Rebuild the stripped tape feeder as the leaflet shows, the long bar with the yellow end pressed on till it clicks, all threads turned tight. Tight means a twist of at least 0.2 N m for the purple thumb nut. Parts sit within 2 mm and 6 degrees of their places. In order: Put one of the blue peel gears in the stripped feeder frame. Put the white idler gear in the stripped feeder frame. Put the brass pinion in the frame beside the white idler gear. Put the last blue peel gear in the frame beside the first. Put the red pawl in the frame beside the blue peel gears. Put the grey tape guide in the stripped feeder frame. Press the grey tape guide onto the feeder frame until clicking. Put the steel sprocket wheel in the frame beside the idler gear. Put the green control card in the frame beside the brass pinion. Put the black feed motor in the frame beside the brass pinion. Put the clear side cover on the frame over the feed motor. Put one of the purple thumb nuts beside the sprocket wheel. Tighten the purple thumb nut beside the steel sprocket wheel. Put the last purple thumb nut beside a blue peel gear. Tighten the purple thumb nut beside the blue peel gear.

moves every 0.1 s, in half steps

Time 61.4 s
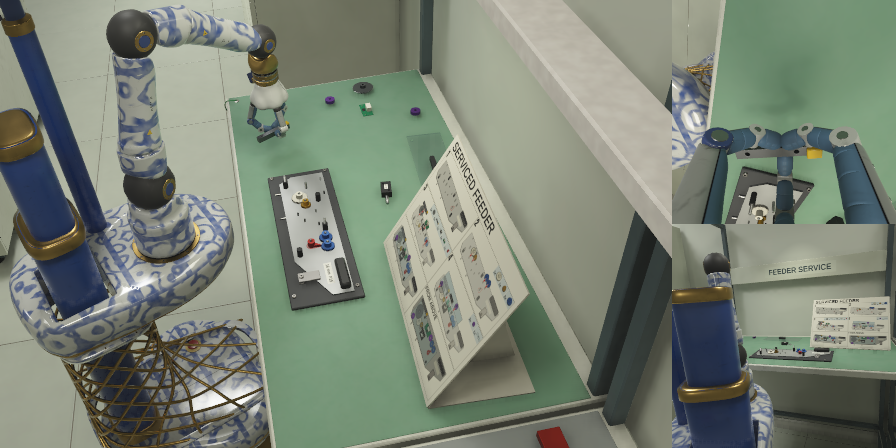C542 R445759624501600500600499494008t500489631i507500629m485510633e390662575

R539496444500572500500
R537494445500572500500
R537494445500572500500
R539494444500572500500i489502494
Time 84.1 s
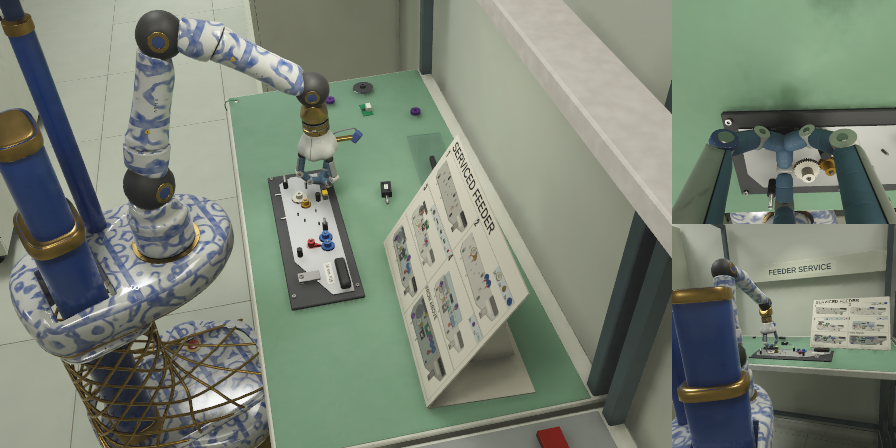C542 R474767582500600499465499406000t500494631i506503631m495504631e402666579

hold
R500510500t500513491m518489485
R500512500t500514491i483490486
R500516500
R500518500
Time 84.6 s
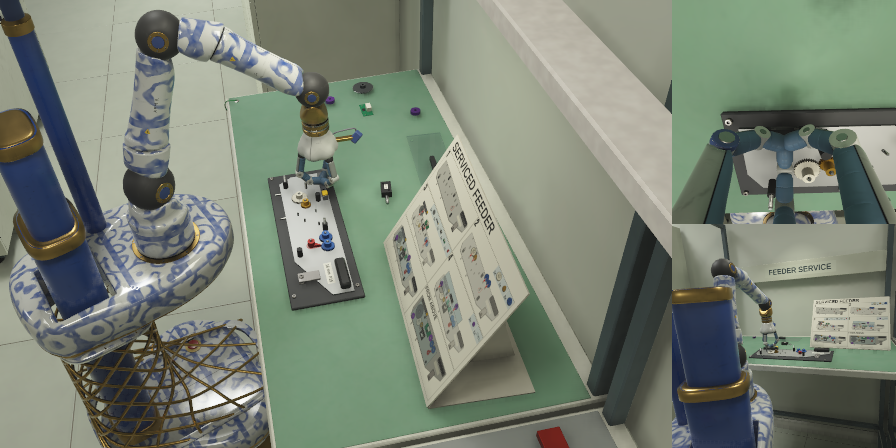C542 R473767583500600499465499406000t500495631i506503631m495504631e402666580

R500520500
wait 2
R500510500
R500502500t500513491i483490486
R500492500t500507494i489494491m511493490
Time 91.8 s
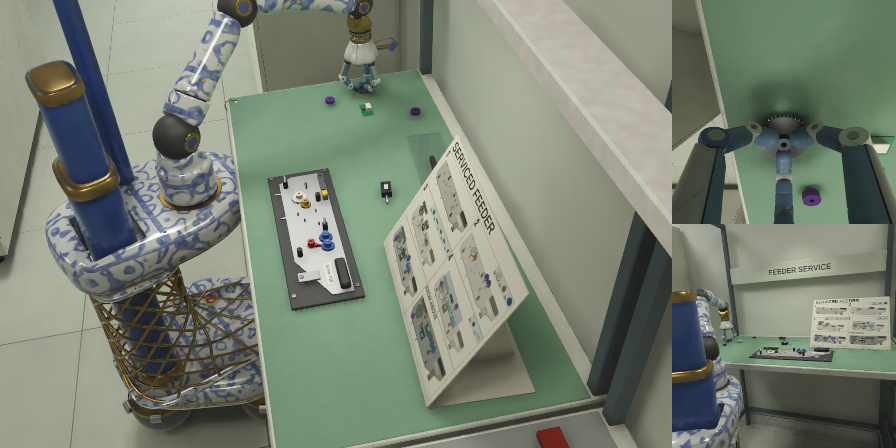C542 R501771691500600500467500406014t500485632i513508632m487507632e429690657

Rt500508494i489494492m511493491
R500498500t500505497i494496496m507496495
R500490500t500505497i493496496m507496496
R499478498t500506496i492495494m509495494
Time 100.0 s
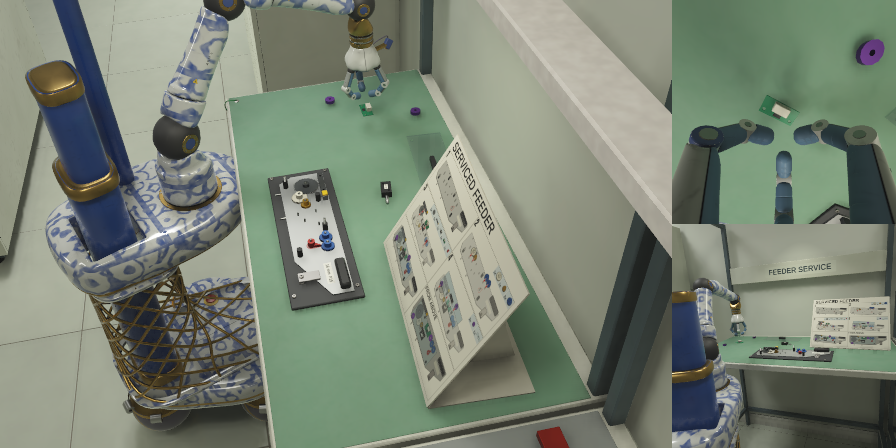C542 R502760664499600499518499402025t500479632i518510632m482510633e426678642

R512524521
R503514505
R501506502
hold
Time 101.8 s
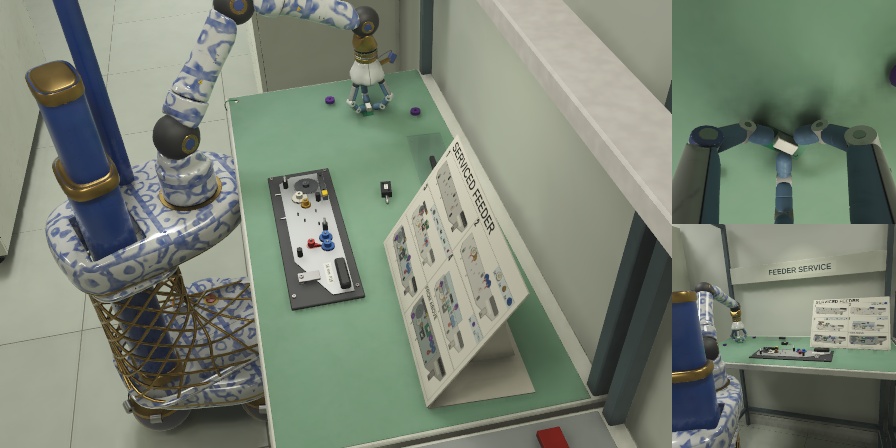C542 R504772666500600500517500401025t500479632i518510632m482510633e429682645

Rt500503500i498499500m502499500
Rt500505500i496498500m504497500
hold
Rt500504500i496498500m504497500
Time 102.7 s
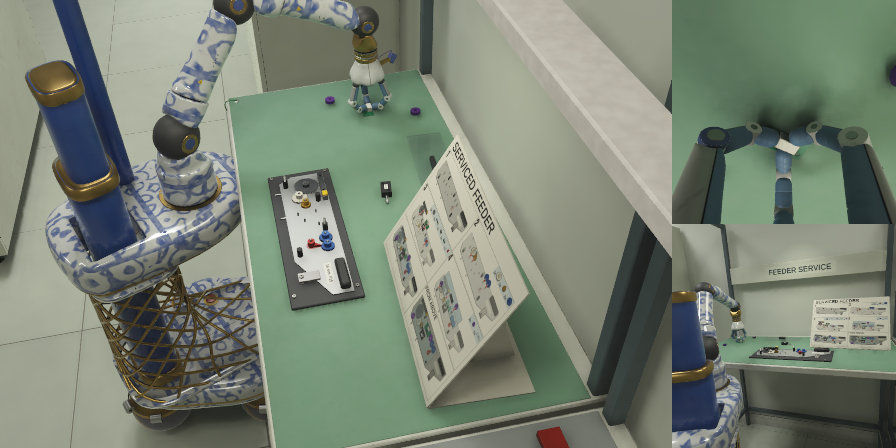C542 R504772666500600500517500401014t500485632i514507633m487507633e429682645

Rm507497495
Ri494497496
Rt500502499
Ri493499496
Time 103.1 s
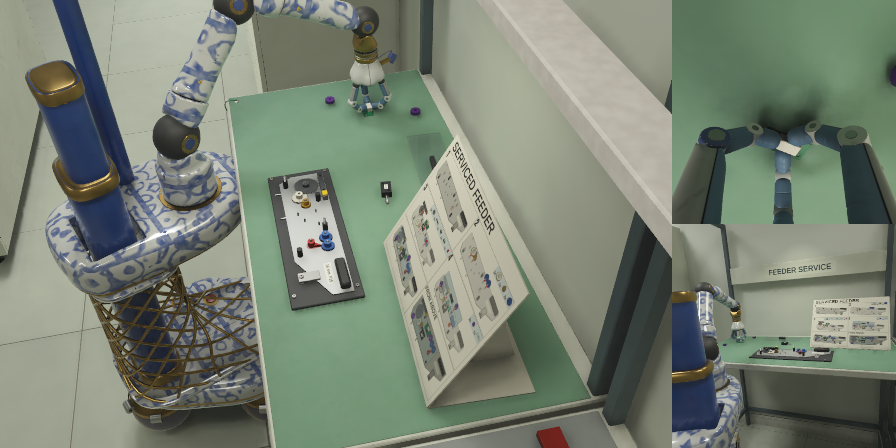C542 R504772666500600500517500401012t500487631i514505632m487506632e429682645

R500498500i493500496
R500490500
R499480498
R495466486
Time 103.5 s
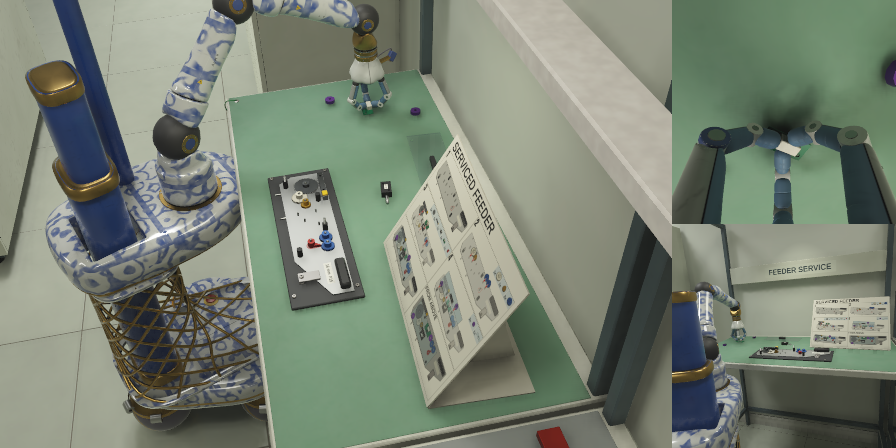C542 R503770666500600500517500401012t500487631i513506632m487506632e429681645

R491458470
R485458440i493500496
R479466413m508499495
R474476396
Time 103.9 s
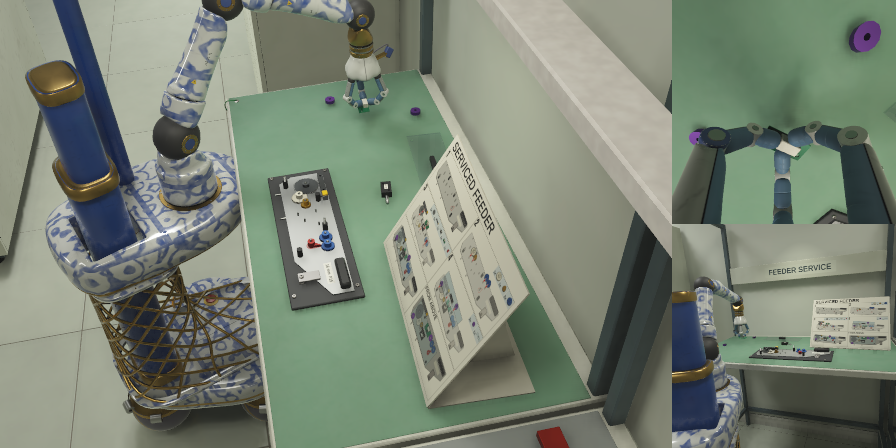C542 R500761654501600500517500401012t500487631i513506632m487506632e424675638

R470484387
R469490385i492500496
R469492385
R471494384499500503500
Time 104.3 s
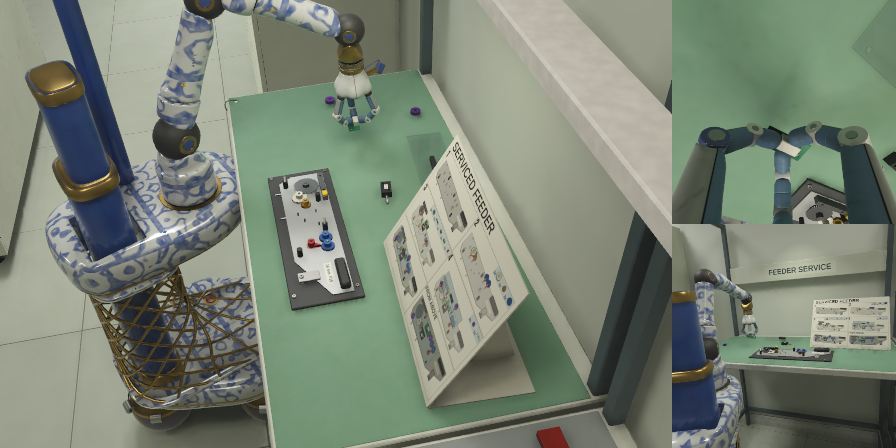C542 R494759629501600501517500402012t500487631i513507632m487506632e417668626

R471496384
R469496385t500500501
R469494385
R469494385
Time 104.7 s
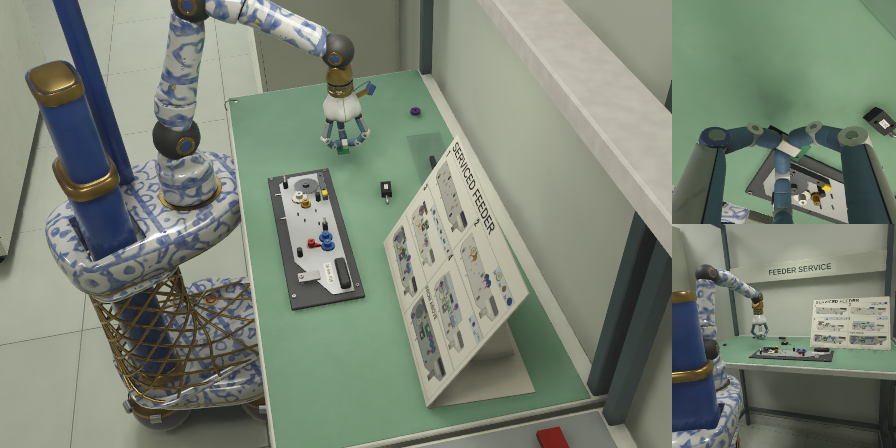C542 R488758607500600501517501402012t500487631i513507632m486506632e413665617

R469494385
R469494385498498501500m509500495
R470496387i493499496
R472500388
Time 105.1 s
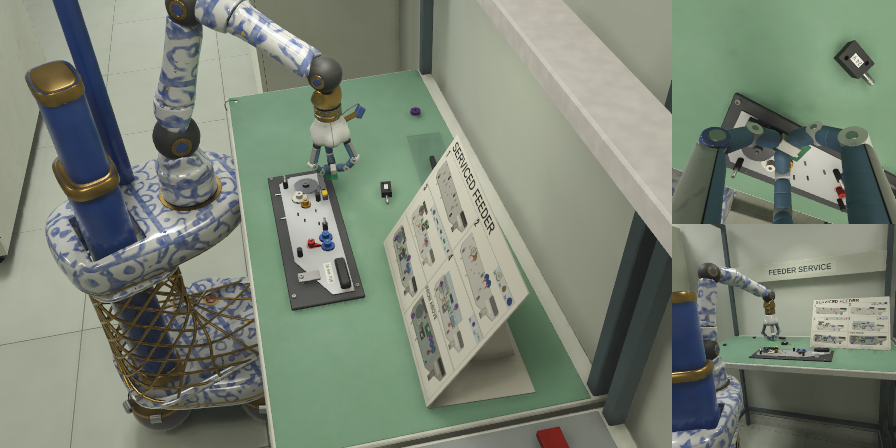C542 R480757579500600501518501402012t500487632i513507632m487506632e412665611

R472506393
R475514408t500502498i494497496m507498496
R481520430e532510493
R489524459
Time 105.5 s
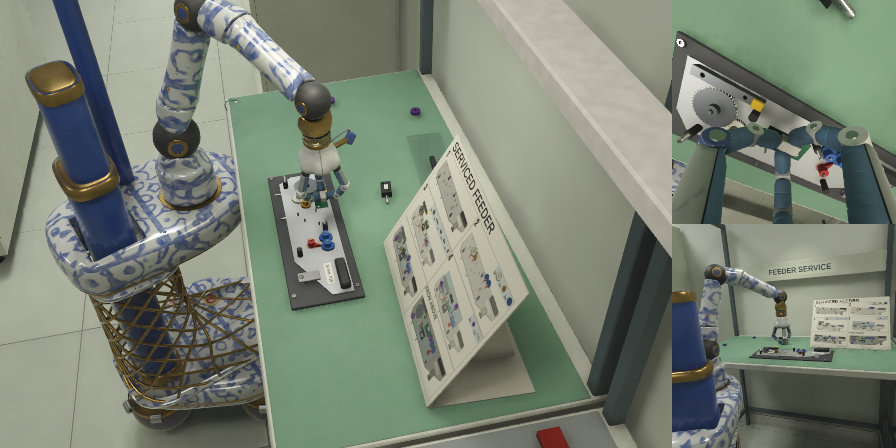C542 R475760559500600501518501402012t500487631i514506632m487506632e418666607

R496524483t500501499
R501516497
hold
Ri493499496
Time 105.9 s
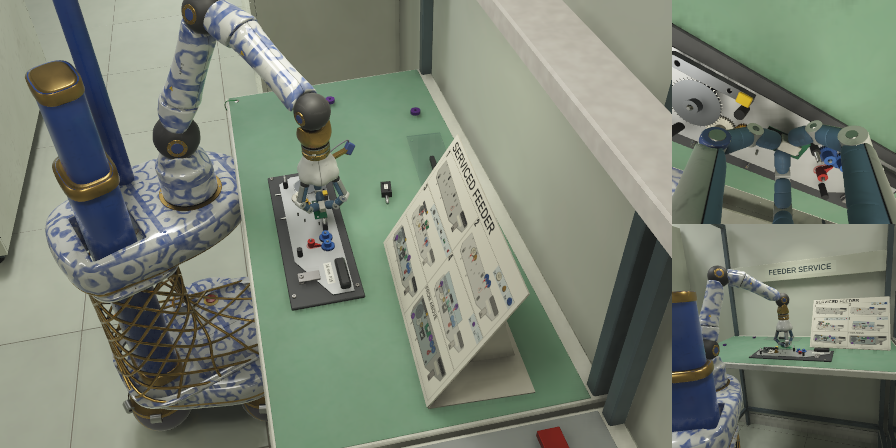C542 R474763557500600501518501402012t500487631i514506632m487506632e420667607

R500500500
hold
hold
hold
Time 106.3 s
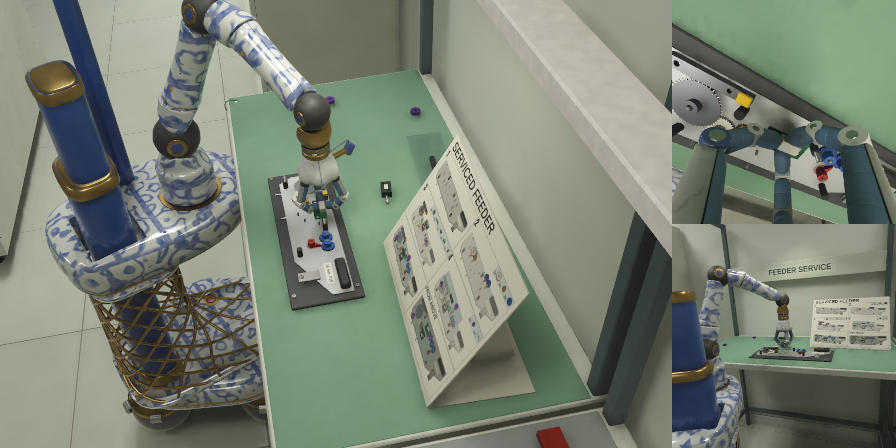C542 R474763557500600501518501402012t500488630i513506632m487505632e420667607

R500502500497500499500
R500506500492498498500t500500501
R501510502488498501500
R501510502488498501500
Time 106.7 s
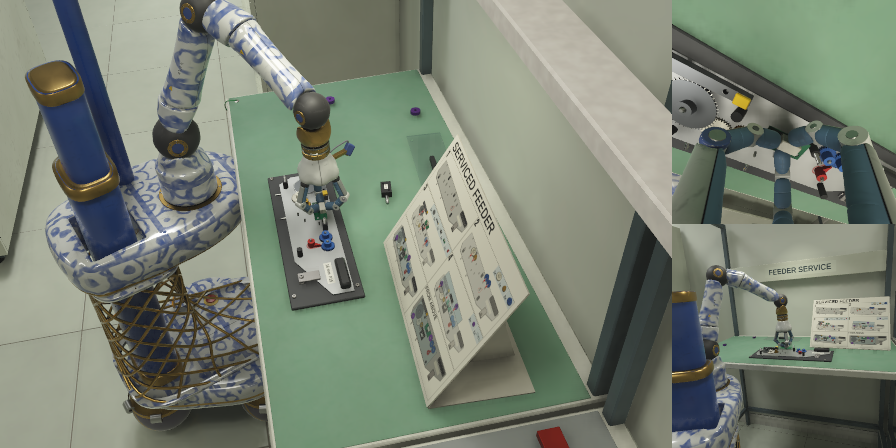C542 R475764557500600497519497402012t500487631i513506632m487505632e419667608

R501510502487498499500t500501499
R500510500490498500500
R500508500
R500506500i492499496
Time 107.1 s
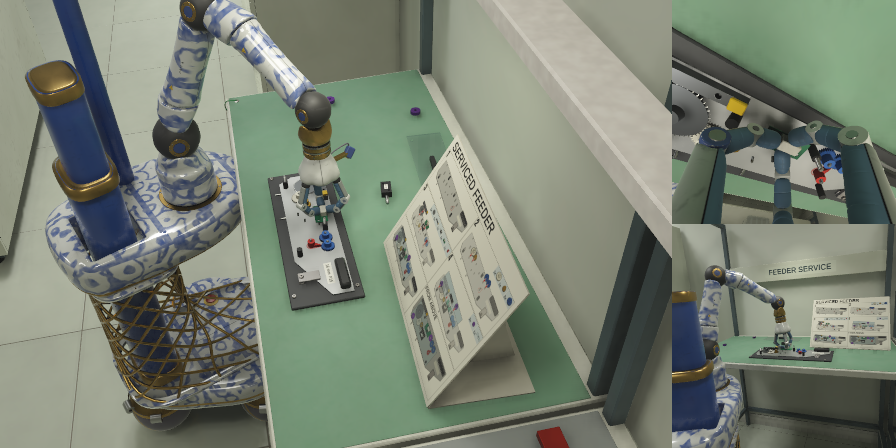C542 R475767557500599489520489403012t500487631i513506632m487505632e419667610

R500506500
R500508500
R500508500
R500508500
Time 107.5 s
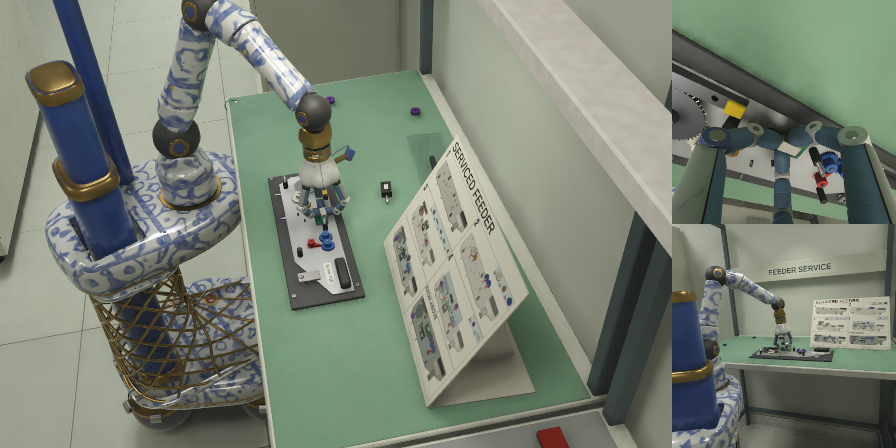C542 R475768557500599489520489403011t500488631i513506632m487505632e420667610

R500508500t500500501
R500498500t500499501
Rm508499495
hold
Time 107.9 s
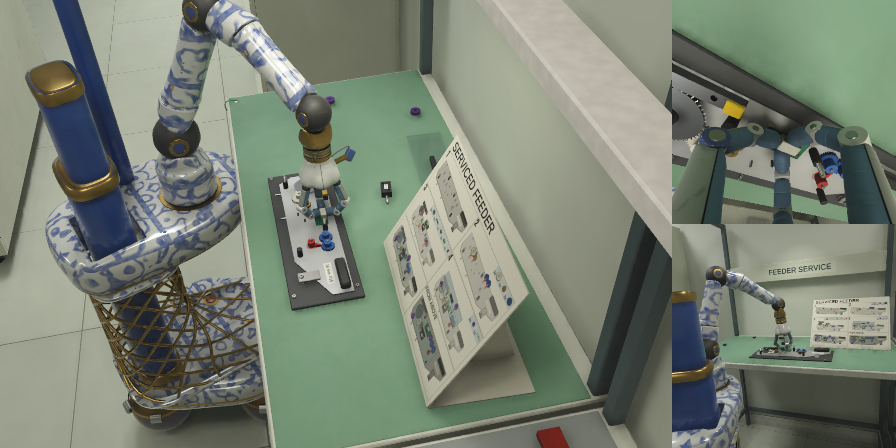C542 R475768557500599489520490403012t500487631i513506632m487505632e420667610

hold
hold
hold
R501498502
R499494503496498501500
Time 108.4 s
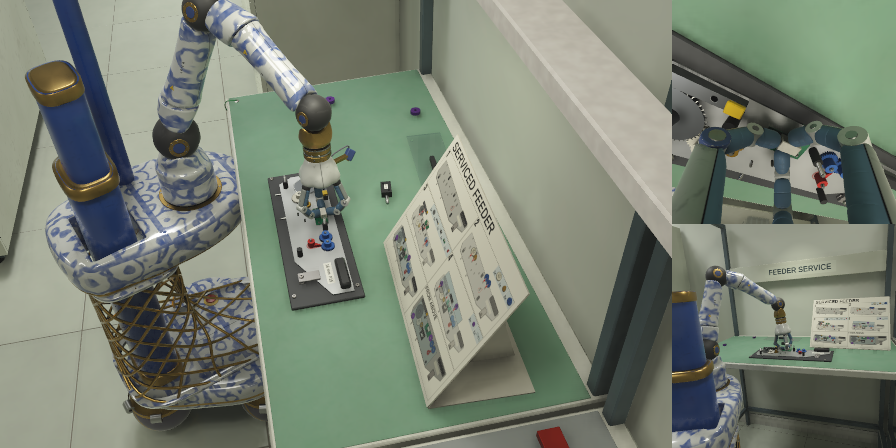C542 R475768557500599489521489403012t500487631i513506632m487505632e420667610

R499492503
R501498502498498501500t500501498i494498496m507499496
R502504499
R500506500
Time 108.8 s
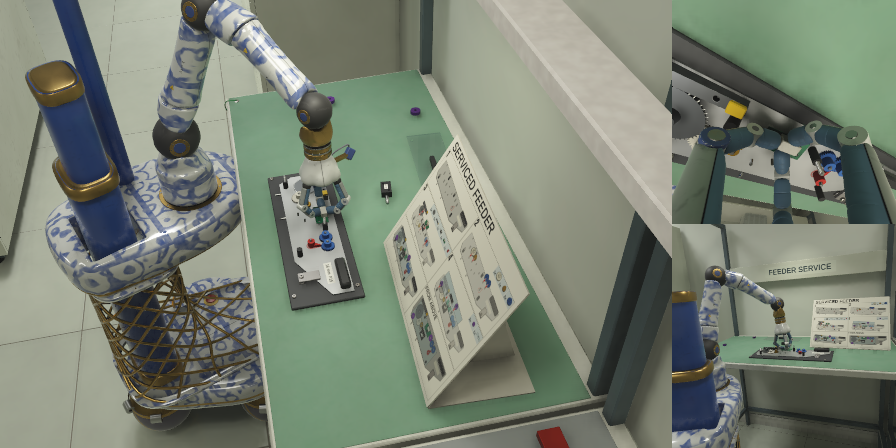C542 R475768557499599487522488403012t500487630i513506632m487505632e419667610

R500508500t500501500
R500500500
hold
hold
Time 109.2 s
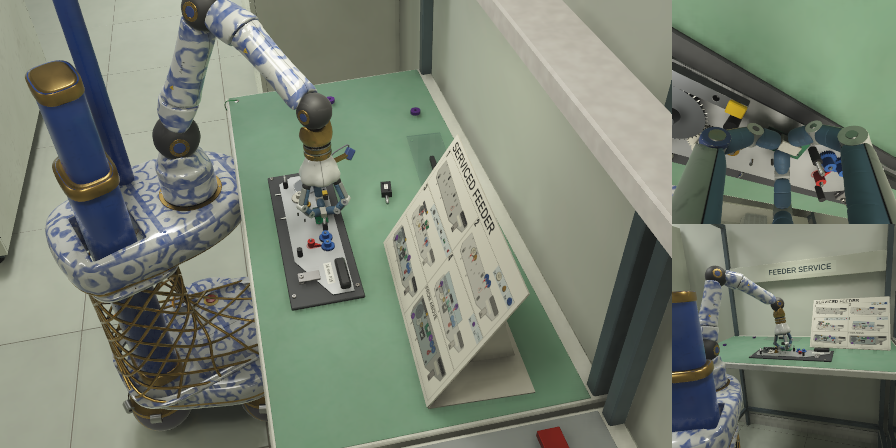C542 R475768557499599487522488403011t500488630i513506632m487505632e420667610

hold
Ri493498496
hold
R500498500
R500496500501500497500
R500496500499500496500
R500498500499500496500
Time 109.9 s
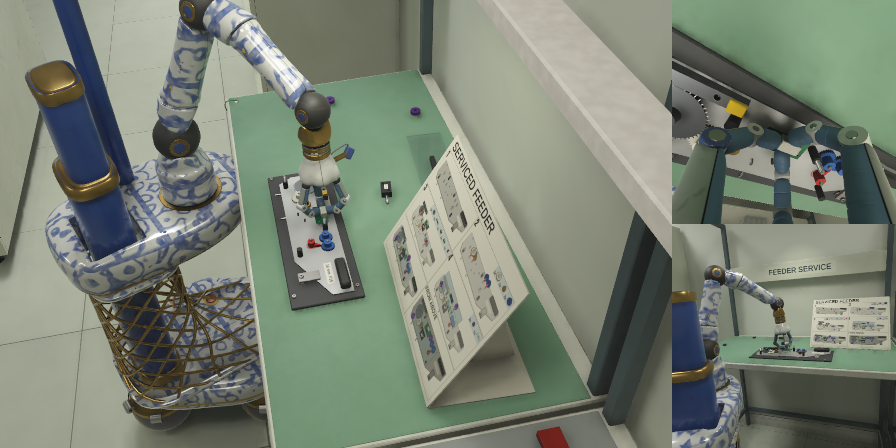C542 R475767557501599487522487403011t500488630i513506632m487505632e418667610

R500502500
R499506498
R500508500
R500508500
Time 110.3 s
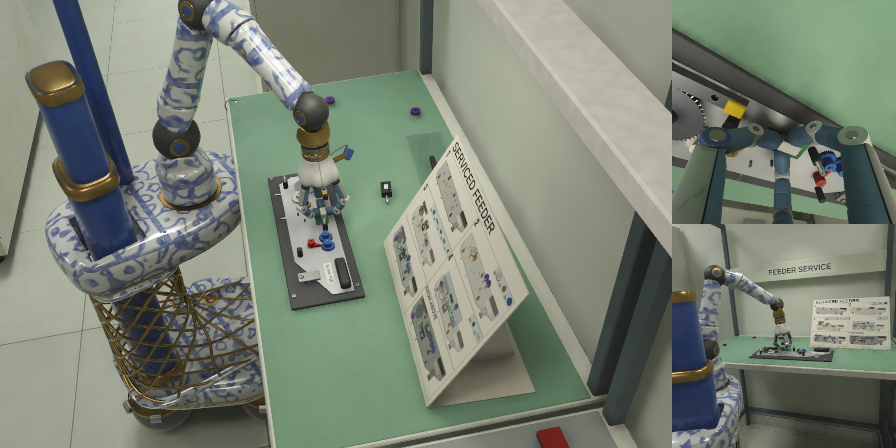C542 R475768557502599487521487403011t500488630i513506632m487505632e418667610

R500498500
hold
Ri493499496
hold
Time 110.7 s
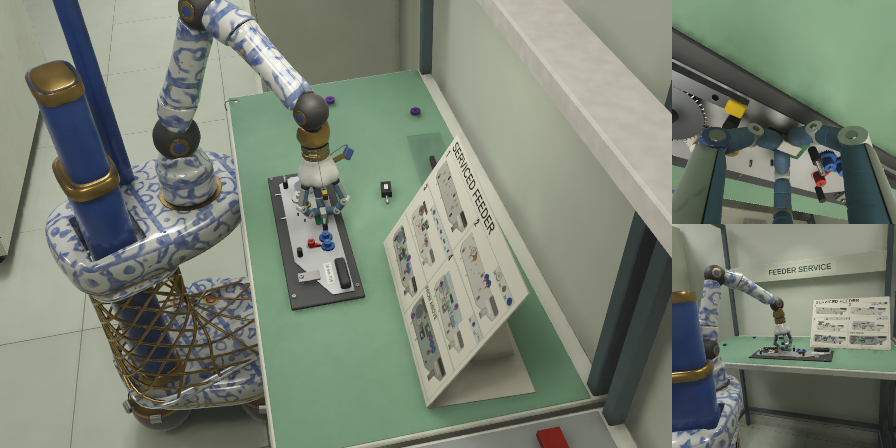C542 R475768557502599487522487403011t500488630i513506632m487505632e418667610

hold
hold
hold
R499496503
R499496503498500501500
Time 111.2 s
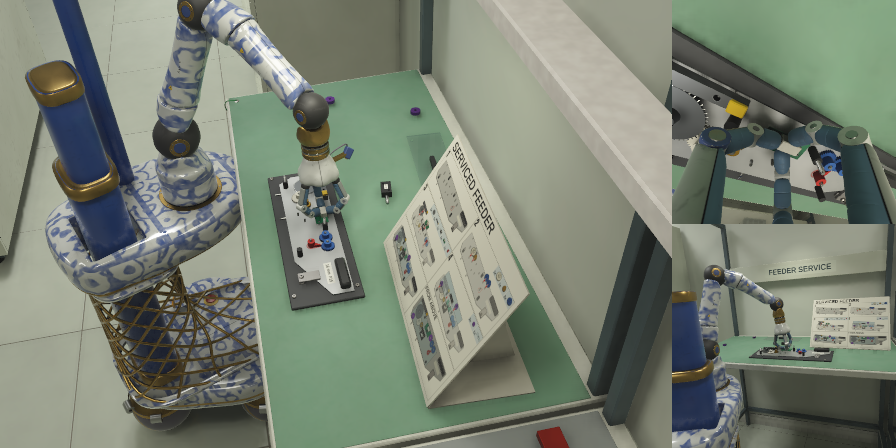C542 R475767557502599487522487403011t500488630i513506632m487505632e418666610

hold
R500504500
R500508500
R500510500t500499501i492499496
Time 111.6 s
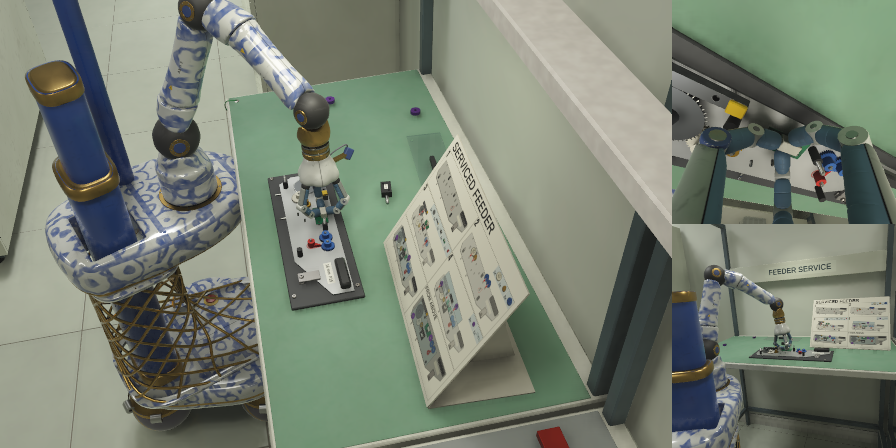C542 R475768557502599487522487403011t500488630i513506632m487505632e418667610

R500498500
hold
hold
hold
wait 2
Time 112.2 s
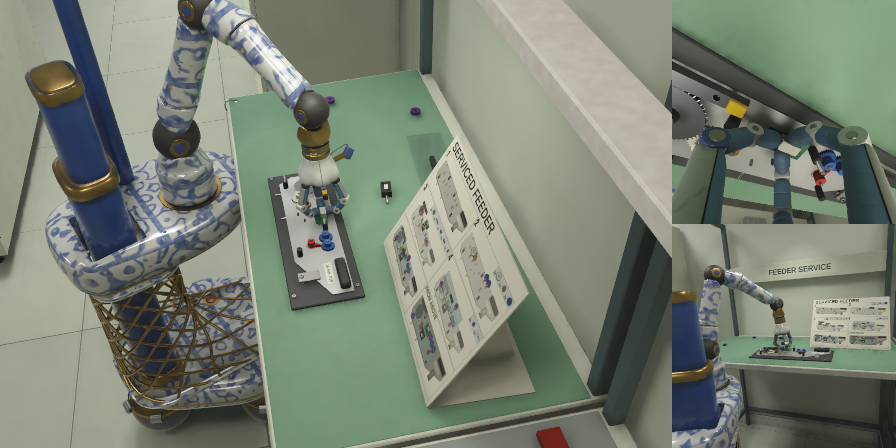C542 R475768557502599487522487403012t500487631i513506632m487505632e418667610

R500500500503500501500
R500500500511500502500
R500502500517500503500
R499504498517500503500t500501498i494498496
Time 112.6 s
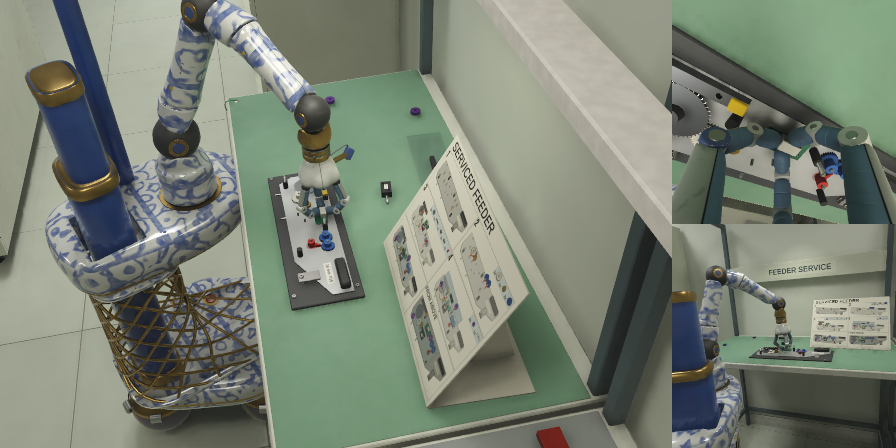C542 R475768557500600494522494403012t500487631i513506632m487505632e420667609

R500504500516500501500
R500504500513500501500t500501499
R502504499508500502500
R500504500
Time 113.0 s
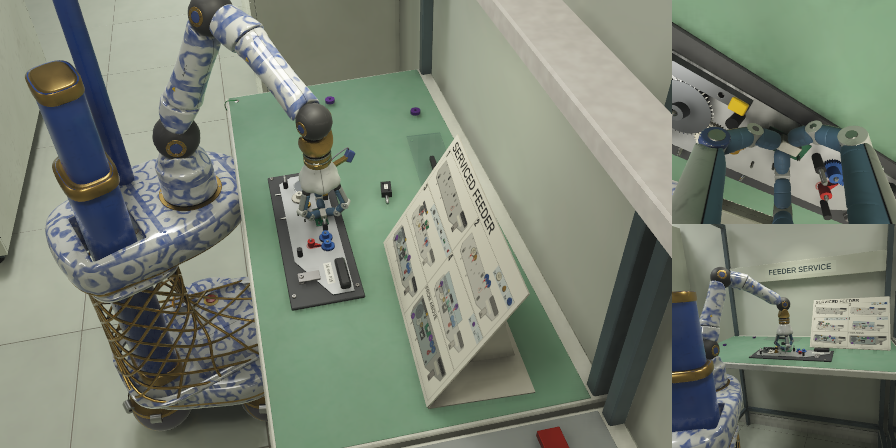C542 R475769557499600503522503402012t500487630i513506632m487505632e424669606

R500504500
hold
hold
Ri495499498m505499498
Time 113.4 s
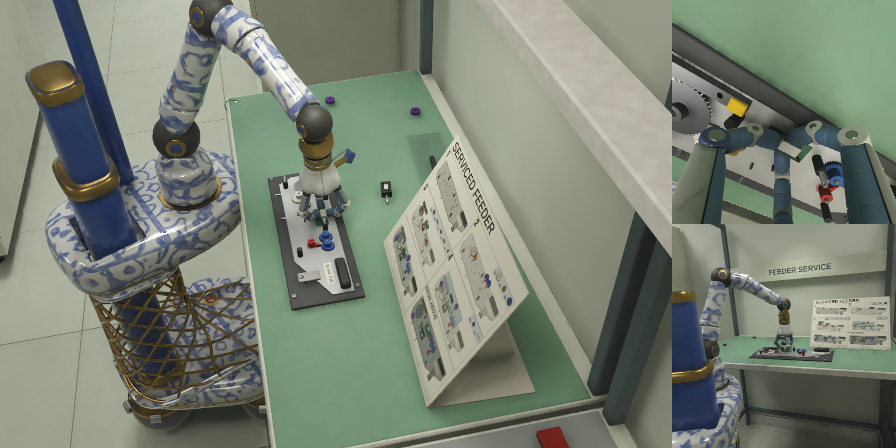C542 R475769557499600503522503402012t500487630i513506632m487505632e424669606

R500498500i498500499m502500499
Rt500499500i501500500m499500500
Rt500498500i501501500m499501500
Ri502501500m498501500
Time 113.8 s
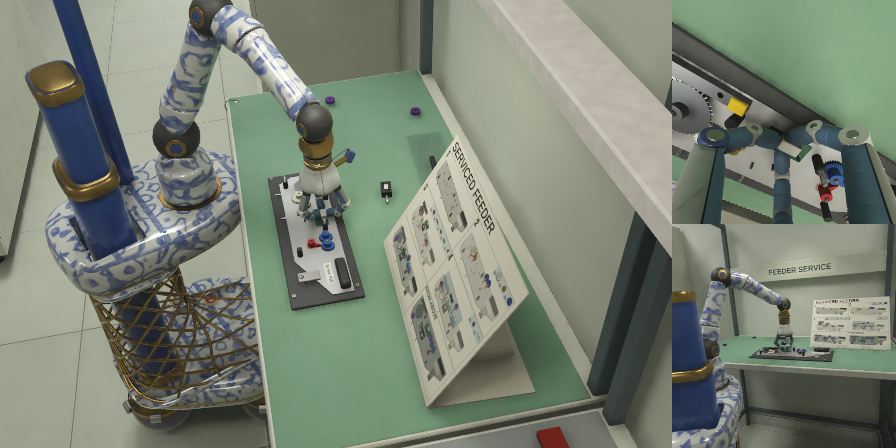C542 R475769557499600503522503402013t500486631i514506632m486505632e424669606

hold
Rt500499500
R500498500t500498501i500501500m500502500
R500490500
R500478500t500496502i502503501m498503501
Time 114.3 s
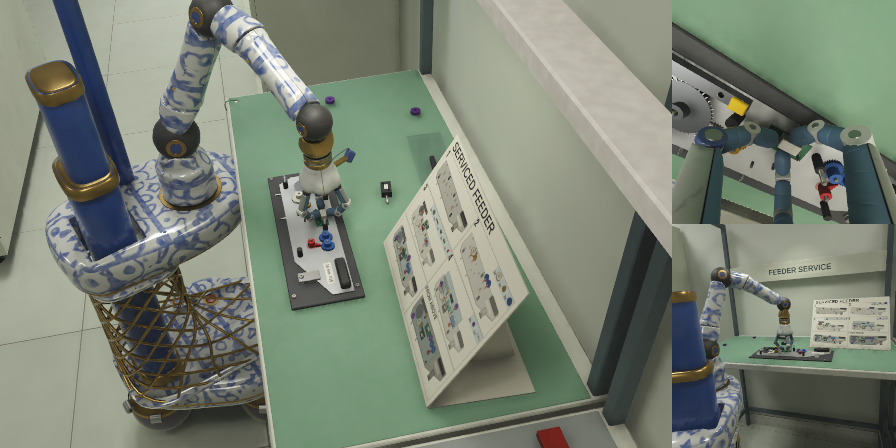C542 R475768557499600503522503402017t500484631i515507632m485507632e424669606

R508462504500492500500t500491501i507505500m493505500
R518454512500480500500t500489501i509506501m491506501
R528462520500460500500m493505500
R538474523500440500500
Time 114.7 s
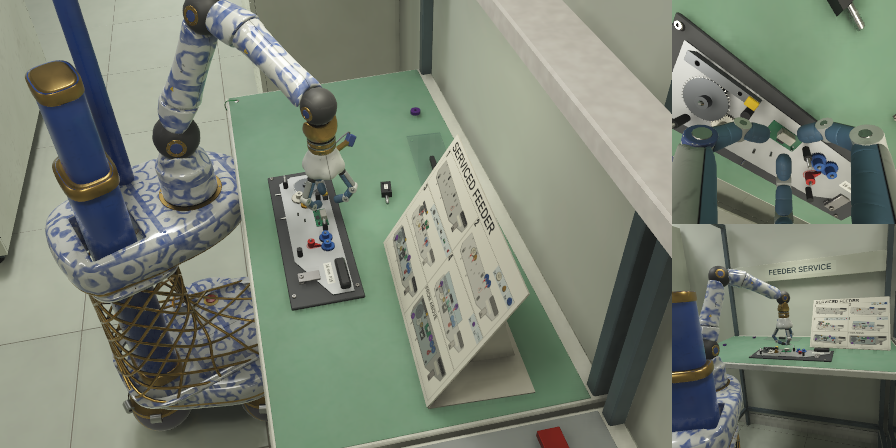C542 R478760560499600503537503407036t500474633i522513633m478513633e421668607

R541484525498430501500
R543490526499428498500
R544494528499428498500
R544496528499428498500
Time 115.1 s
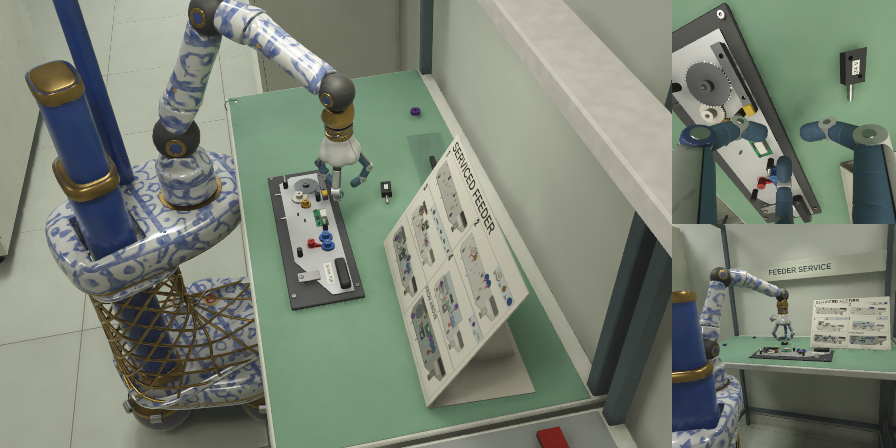C542 R486757564498600501575502434039t500472633i524514633m476514633e424669607

R544498528500428500500
R543500526502428499500
R545504527501428497500
R544504528501430497500
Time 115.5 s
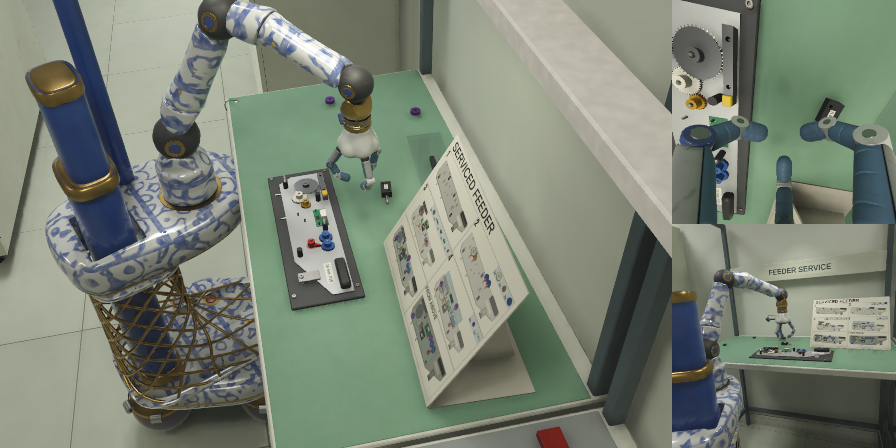C542 R497757571499600500600501490039t500472633i524514633m476514633e429671607

R543504526500430500500
R543506526500430500500
R545514527501436497500
R543520526501450497500
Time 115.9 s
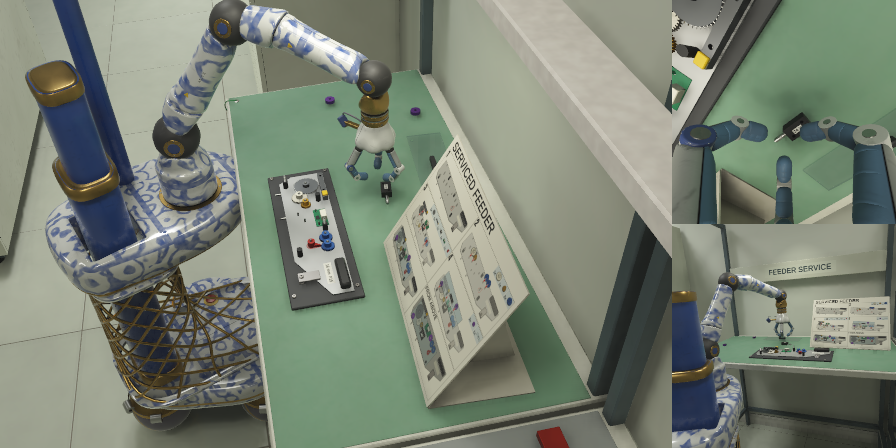C542 R507759577499600500591501541039t500472633i524514633m476514633e434675606

R529524517502472499500
R513524508502490499500
R502514503
R501504502
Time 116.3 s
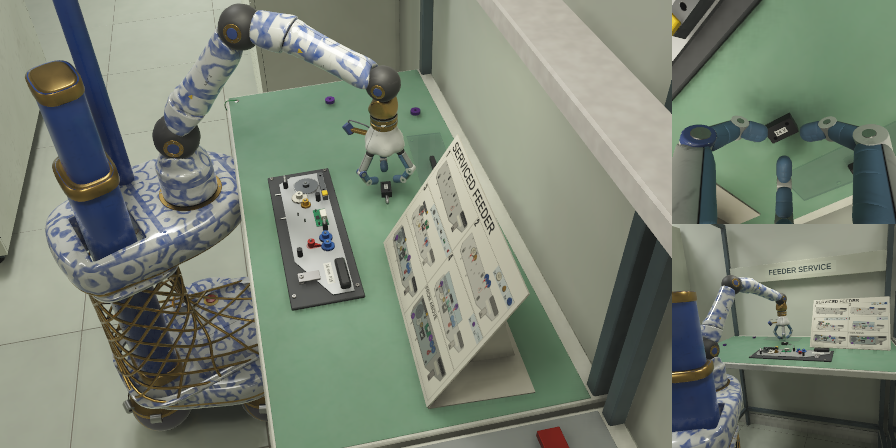C542 R511763580500600500585500552039t500472633i524514633m476514633e438677606

hold
R500500500
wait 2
R500512500
R500526500498502501500
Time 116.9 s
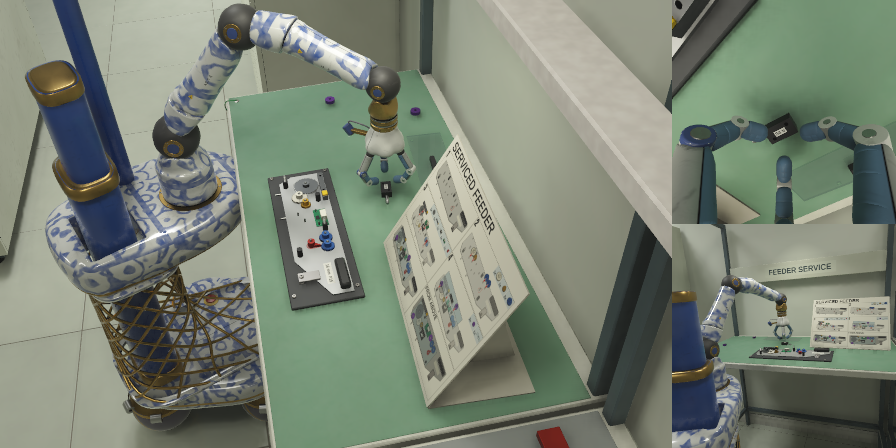C542 R511765580500600500585500552039t500472633i524514633m476514633e438677606

R500532500
R502532499
R500524500
R500516500
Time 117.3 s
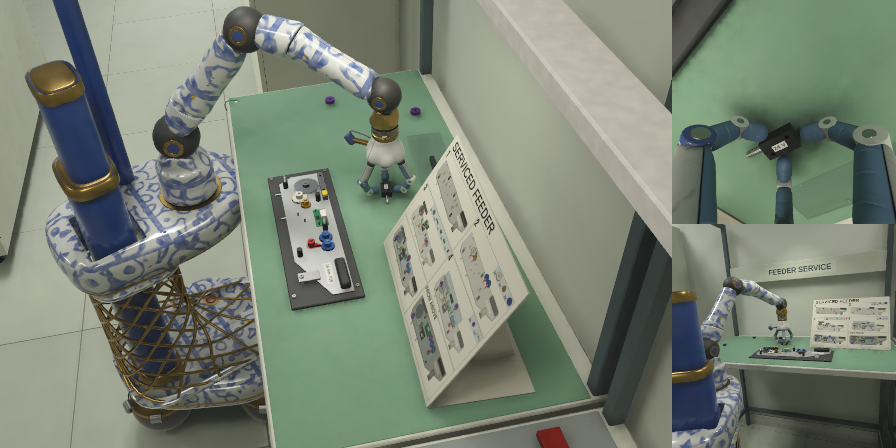C542 R511771580499600500586501551039t500472633i524514633m476514633e440679606

hold
hold
Rt500504500i497499500m502498500
Rt500506500i495497500m504497500
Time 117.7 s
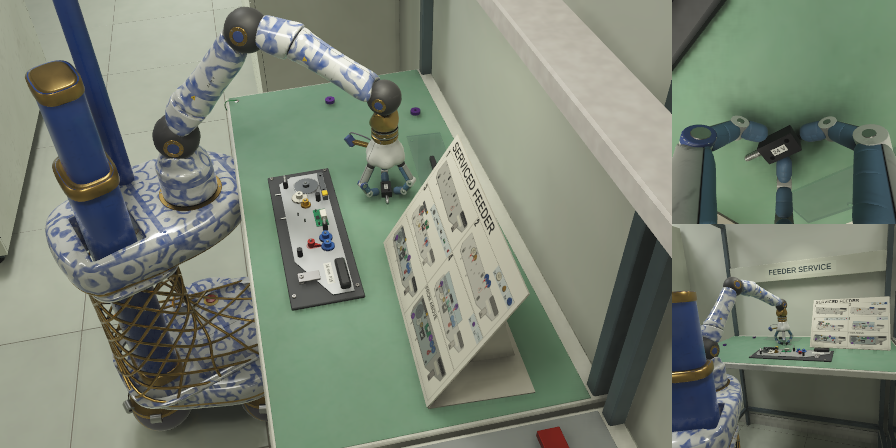C542 R511772580500600500586501551038t500473633i524514633m476514633e440679606

R500500500
Rt500504500i495497500m504498500
Rt500503500i495497500m504498500
Rt500499500i495497500m504498500
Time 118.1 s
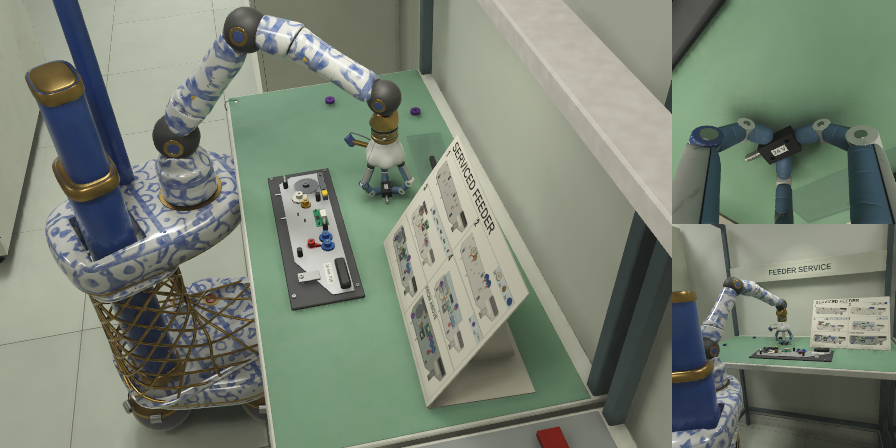C542 R511772580500600500586500551027t500478633i519511633m481511633e440679606

Rt500499499i498499498m502499499
Rt500501498i496498497m504498497
Rt500505497i495497496m505497496
Rt500503499i498499499m503498498
